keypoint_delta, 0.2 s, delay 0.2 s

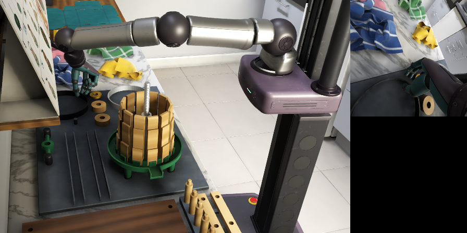R -285 761 1301, -10 98 -18, 47 21 86, 22, tips 15 28 124, 24 65 125, 6 66 126, -10 40 66, -21 39 59. Base. Camera 791, 4 54 84, 100 -7 0

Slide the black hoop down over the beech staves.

R500501499504501506496498492t500503501i500495500m500494500r500500500l500500499 B500500500
